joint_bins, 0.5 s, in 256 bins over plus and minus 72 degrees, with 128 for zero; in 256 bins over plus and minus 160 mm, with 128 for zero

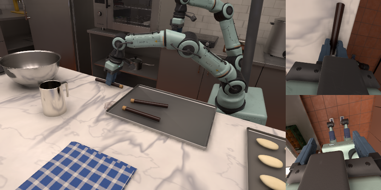R joints -46 20 2 72 -21 95 45, 296 26 198, 0 0 -100, 0 -100 0, 94. L joints 18 33 2 51 -12 66 -20, 500 422 18, 26 0 -97, 0 -100 0, 19. Torso joints 255. Camera -8 1160 448, 34 -80 -49, -90 -43 7

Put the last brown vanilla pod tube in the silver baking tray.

128 128 128 128 128 128 128 255 128 114 128 138 128 132 128 36 128
